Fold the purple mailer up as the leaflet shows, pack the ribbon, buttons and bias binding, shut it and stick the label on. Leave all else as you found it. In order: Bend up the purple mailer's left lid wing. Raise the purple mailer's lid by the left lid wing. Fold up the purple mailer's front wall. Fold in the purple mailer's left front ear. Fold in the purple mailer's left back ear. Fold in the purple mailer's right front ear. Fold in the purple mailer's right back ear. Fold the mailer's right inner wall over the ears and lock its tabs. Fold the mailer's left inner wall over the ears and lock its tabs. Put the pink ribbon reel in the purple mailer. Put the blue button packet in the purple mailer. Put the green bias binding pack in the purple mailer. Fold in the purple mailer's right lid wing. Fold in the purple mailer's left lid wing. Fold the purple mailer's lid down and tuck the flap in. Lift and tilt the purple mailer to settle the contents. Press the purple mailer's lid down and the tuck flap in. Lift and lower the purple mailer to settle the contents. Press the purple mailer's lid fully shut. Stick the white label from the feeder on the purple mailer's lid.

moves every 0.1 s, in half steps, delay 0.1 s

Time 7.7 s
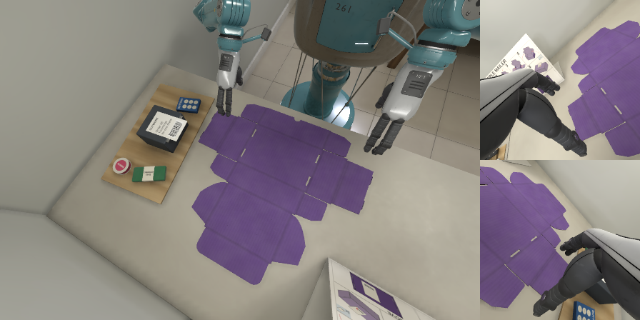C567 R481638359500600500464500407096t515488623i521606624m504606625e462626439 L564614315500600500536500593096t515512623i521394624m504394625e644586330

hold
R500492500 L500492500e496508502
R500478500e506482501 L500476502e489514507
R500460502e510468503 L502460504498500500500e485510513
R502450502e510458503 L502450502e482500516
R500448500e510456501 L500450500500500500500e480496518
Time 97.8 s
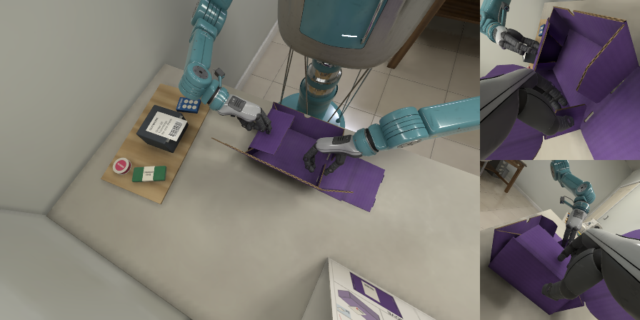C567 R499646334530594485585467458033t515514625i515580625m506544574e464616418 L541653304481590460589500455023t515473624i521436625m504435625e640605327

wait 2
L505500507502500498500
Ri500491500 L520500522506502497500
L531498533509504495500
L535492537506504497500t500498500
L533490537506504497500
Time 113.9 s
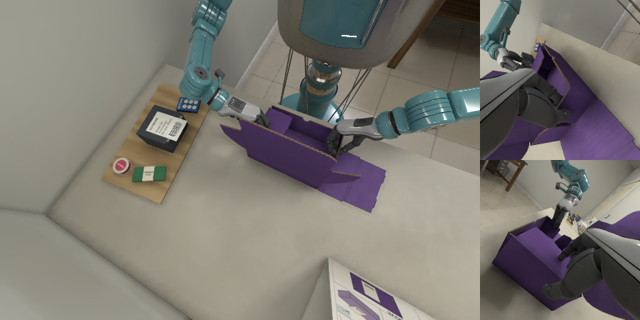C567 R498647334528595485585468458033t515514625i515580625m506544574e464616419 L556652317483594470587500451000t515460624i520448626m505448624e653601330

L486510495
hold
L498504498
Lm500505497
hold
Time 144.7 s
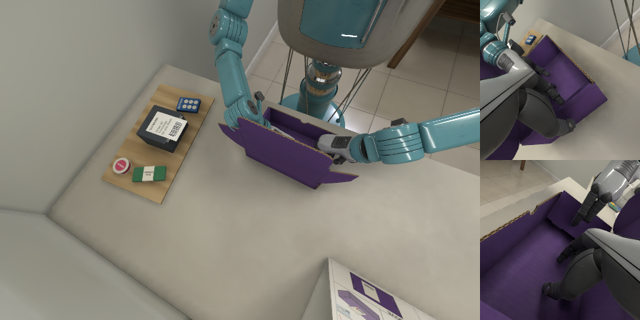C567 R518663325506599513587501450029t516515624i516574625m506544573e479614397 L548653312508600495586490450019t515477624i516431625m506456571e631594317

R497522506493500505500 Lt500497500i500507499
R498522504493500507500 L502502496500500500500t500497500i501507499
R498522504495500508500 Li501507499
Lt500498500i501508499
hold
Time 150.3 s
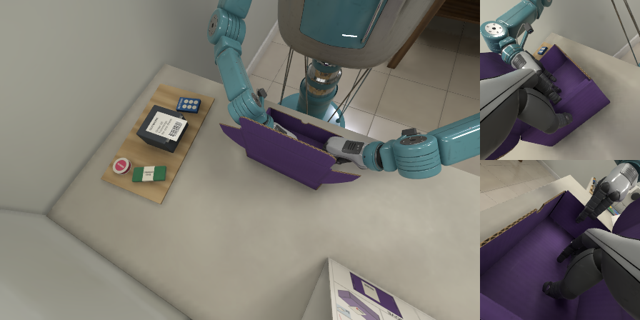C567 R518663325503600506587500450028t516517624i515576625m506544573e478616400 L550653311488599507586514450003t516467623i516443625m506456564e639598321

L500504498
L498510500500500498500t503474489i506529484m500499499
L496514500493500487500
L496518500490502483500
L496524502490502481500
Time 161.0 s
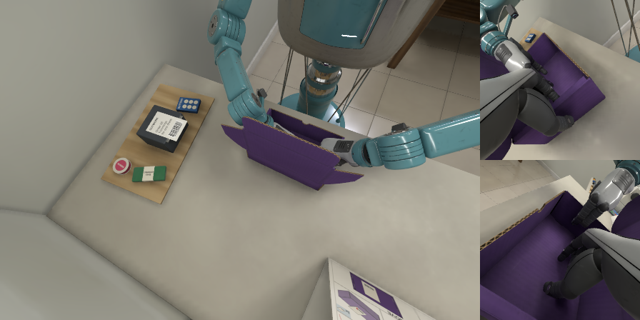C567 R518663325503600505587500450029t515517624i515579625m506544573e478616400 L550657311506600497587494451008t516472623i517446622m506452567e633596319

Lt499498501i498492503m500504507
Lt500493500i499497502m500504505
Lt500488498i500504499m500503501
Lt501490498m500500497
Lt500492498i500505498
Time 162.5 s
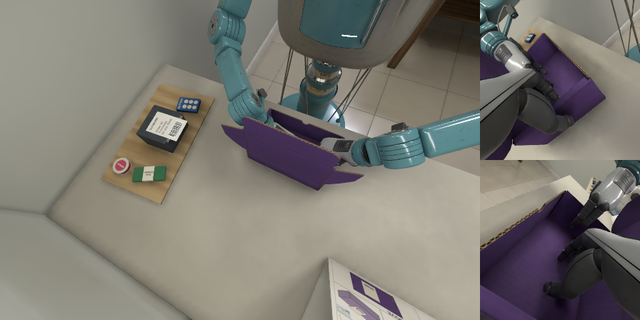C567 R518663325503600505587500450029t515517624i515579625m506544573e478616400 L550657311507600496586492450009t515472624i516441625m506456570e632595318

hold
Lm500500499
hold
Lt499488497i501506498
Lt501478493i503516493
Lt502467487i505525487m500500498
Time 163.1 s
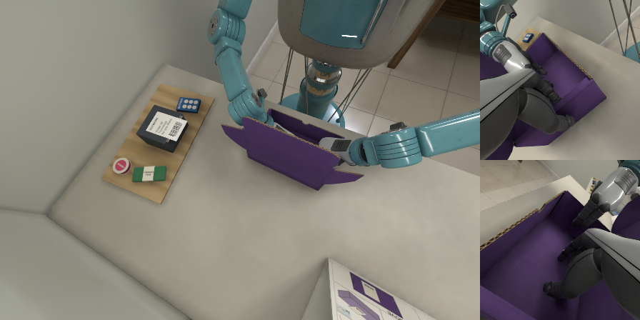C567 R518663325503600505587500450029t515517624i515579625m506544573e478616400 L549657311508600496586491450007t516472625i516443625m506456568e632595318

Lt502466485i505523487m500500497
L492494501502500504500t502466485i504520489
L494490501507500511500i504519490m500500497
L494488499510500519500t502468486m500500497
L496486498512500523500m500500497
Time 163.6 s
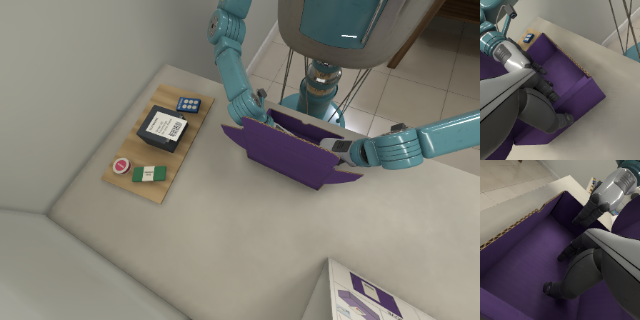C567 R518663325503600506587500450029t515517624i515578625m506544573e478616400 L550657311505600498586495450003t516470624i517449622m506454568e633596319

L496484498512500523500m500500497
L496482498512498523500m500500497
L498482498512498523500i503516491m500500498
L500482496514498523500
L500486496510500519500t502464485i503515492m500501498
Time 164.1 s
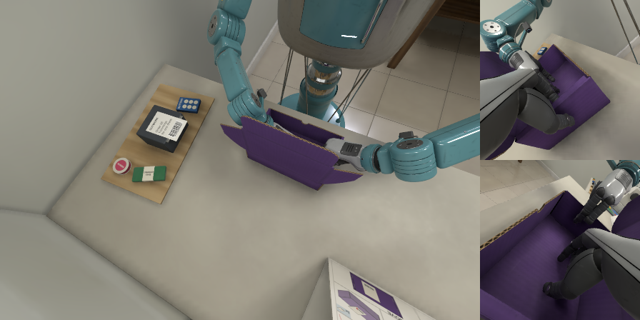C567 R518663324504600505587499450030t515516624i515578625m506544573e478616400 L549655311487599508585515450007t516473625i518451622m506451570e638599322

L500492498503500506500m500501498
L498500500497498494500t503463485
L496504500491498487500t503462484
L496506500491500485500t503462483
L496508502491500485500
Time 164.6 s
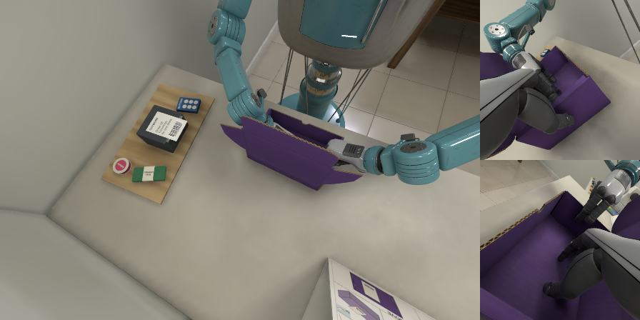C567 R518663324503600505587500450030t515516624i515578625m506544573e478616400 L549656311490599506586512450006t516471625i517451622m506450570e636598321

L496512504492500483500t503464484
L494518503492500483500t503465485m500501499
L494520503491500485500t503466485m500501499
L496518504495500489500
Lt503467485i503513493m500501498
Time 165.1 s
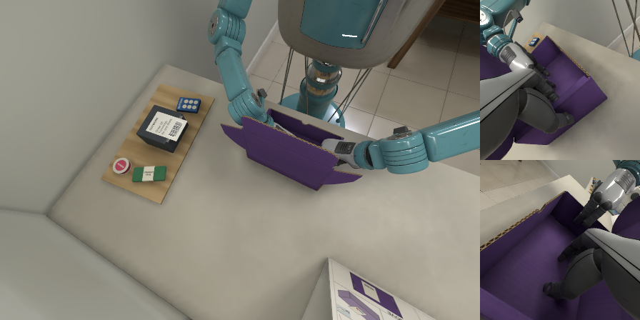C567 R518663324503600505587500450030t515516624i515578625m506544573e478616400 L549657311503600497587496450003t516470624i518452621m506451568e633596319

hold
hold
L498502498500500500500i502512494m500501499
hold
Lt503465484
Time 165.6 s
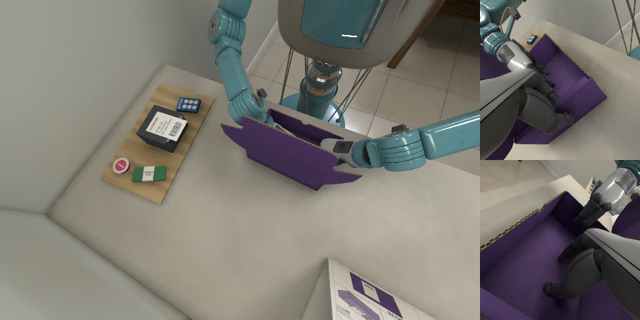C567 R518663324503600505587500450030t515516624i515578625m506544573e478616400 L549656310504600497587495451003t517469624i518452621m506452567e633596319

hold
hold
L498502498
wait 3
Lt501476492i499509496
Lt500494498i500502499m500501500
Lt500501500i500499500m500500501
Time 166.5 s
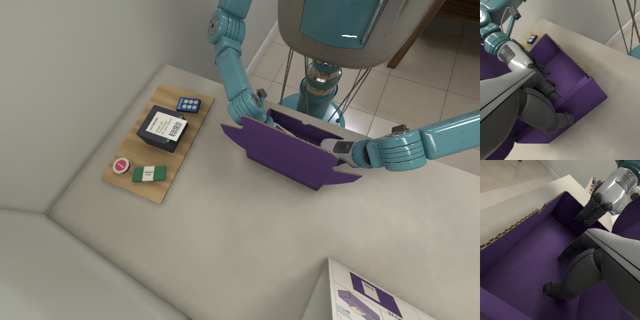C567 R518663324503600505587500450030t515516624i515578625m506544573e478616400 L549656310504600497587495450004t517470624i518452622m506452567e633596319

Lt500501499i502498500m500499500
Lt500501499i501498500m500499500
Lt500501499i501498500
Lt500501500i501498500
Lt500501500i501498500
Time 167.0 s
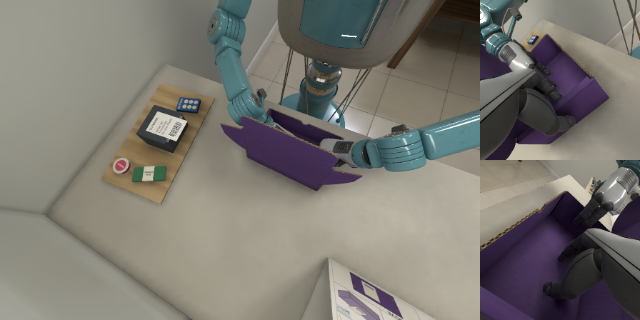C567 R518663324503600505587500450030t515516624i515578625m506544573e478616400 L548656310503600497587495451010t517474624i520447622m506451567e633596319

L502504500i500499500
Lt498497500i496492502m500505507
Lt499490498i496497501m500505506
Lt499484496i497505498m501504502
Lt501482495i501513495m501500497
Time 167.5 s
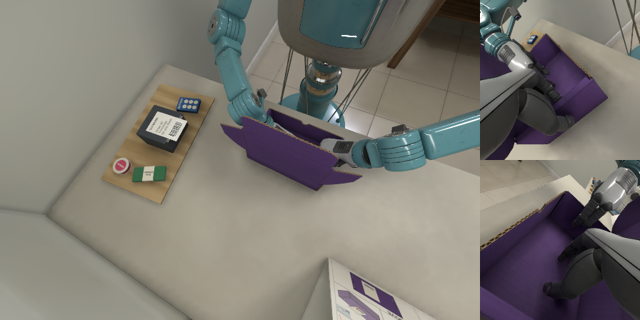C567 R518663324503600505587500450030t515516624i515578625m506544573e478616400 L549656310504600497587495451007t516471624i517442624m506456572e633596319

Lt501486497i501510497m500500497
Lt500489498i500504499m500500497
Lt500493499i499499501m500500497
Lt499496499i499497501
Lt499498499i499496501m500500497
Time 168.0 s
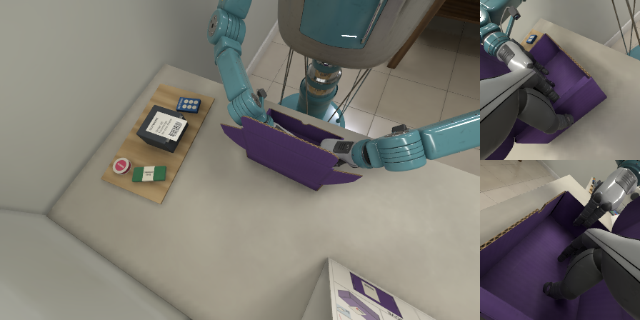C567 R518663324503600505587500450030t515516624i515578625m506544573e478616400 L549656310504600497587495450006t516470624i516444623m506454569e633596319

Lt499499500i499496501
Lt499499500i500497501m500502499
Li500497501m500502500
Lt499498500m500502502
Lt499498499m500501502
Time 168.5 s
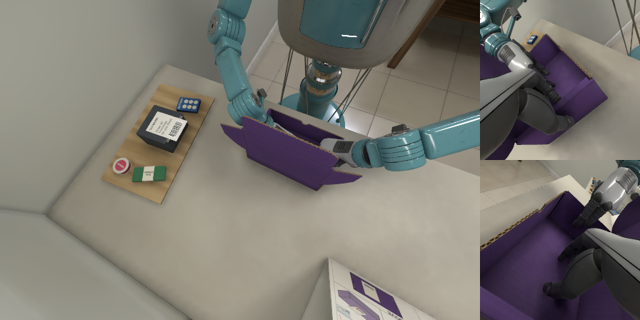C567 R518663324503600505587500450030t515516624i515578625m506544573e478616400 L549656310504600497587495450011t515473625i516439625m506456568e633596319

Li499499500m500501503
Lt499498499
L502506498504500504500m500500503
L504508498509500513500
L508504499512500517500t500496499i501503499m500500501
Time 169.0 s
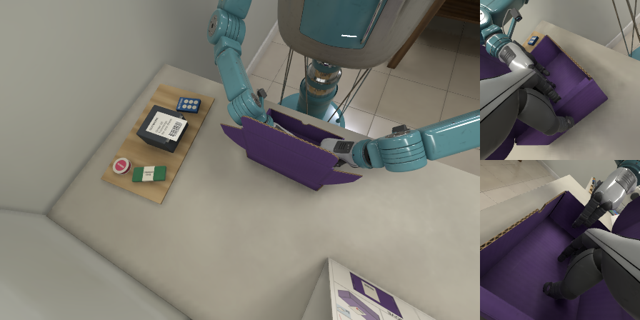C567 R518663324503600505587500450029t515516624i515578625m506544573e478616400 L549656311500600500587500450012t515474624i515437625m506456571e634597319

L510498497512500519500t501493499i501504499m500501499
L513496495512500519500t501491499i501505499m500500497
L513492493512500519500t501489498i500506498m500500497
L511492493509500513500t501490498
Lt501491498i500503499m500500497
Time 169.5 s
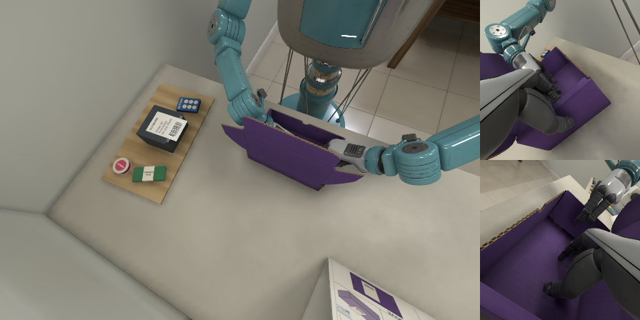C567 R518663325503600505587500450030t515517624i515581625m506544573e478616400 L550655311485598509585518451014t515474625i516439624m506453572e638599322

Lt501493498i500501500
L502498496502498502500t501494499i500499501
Lt501495499m500502499
L502498496
Lt501496499m500503500
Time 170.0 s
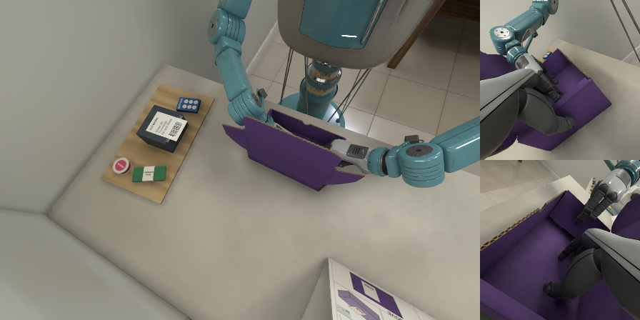C567 R518663325503600505587500450030t515517624i515581625m506544573e478616400 L550654311484598510585519451015t515475625i515436626m506453572e639599322

Lt501491498i500506498
Lt502482495i502514495
Lt503473491i504522491m500501497
Lt503471490i504522491m500500497
Lt503471490i503517493m500500497
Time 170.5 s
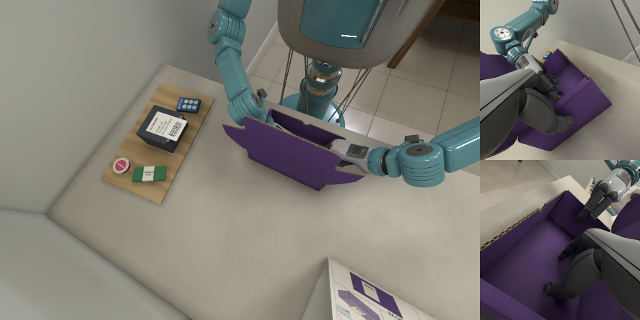C567 R518663325503600505587500450030t515517624i515581625m506544573e478616400 L550654311484598510585519451008t515472624i517447622m506452572e639599322

Lt503471490i501511496m500500497
L503500494
L503502492500498504500i502511495m500501496
L503508490m500501496
L503514490500498500500i502512494
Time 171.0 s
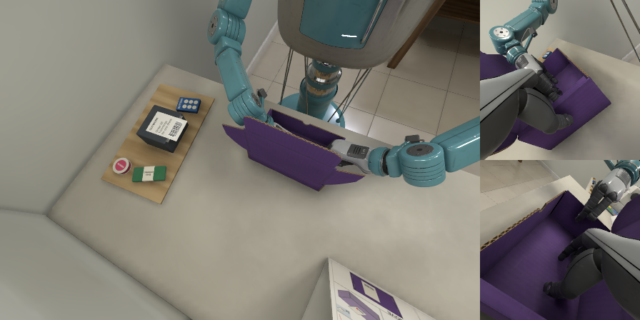C567 R518663325503600505587500450030t515517624i515581625m506544573e478616400 L551655310484598509585518451007t515470624i517446623m506449571e639599322

L503520492500498498500t503475490
L503526492500498498500
L503528492500498498500t503476491i503514493
hold
L503526492
